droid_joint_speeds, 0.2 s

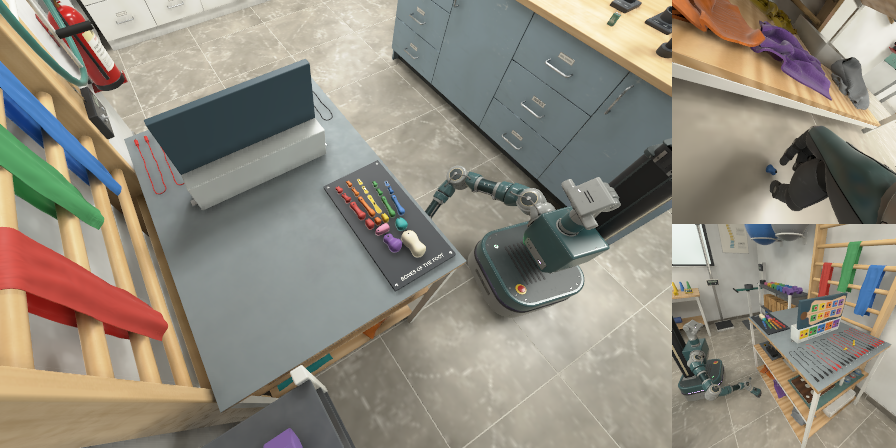R joints 50 58 -85 87 23 -45 83, 558 -329 40, 2 0 -100, 94 -35 2, 14, tips 15 27 125, 15 67 126, 7 44 74, -10 40 66, -21 39 60. Torso joints 27. Base. Camera 1022 330 1692, -11 -47 -88, -96 27 -2

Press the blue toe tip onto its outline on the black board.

[-0.01, -0.12, 0.00, -0.15, 0.00, 0.03, -0.02, 0.86, 0.000, 0.000, 0.000, 0.000, 0.000, 0.000, 0.000, 0.000, 0.000, 0.000, 0.000, 0.000, 0.000, 0.000, 0.000, 0.000, 0.000, 0.000, 0.00]
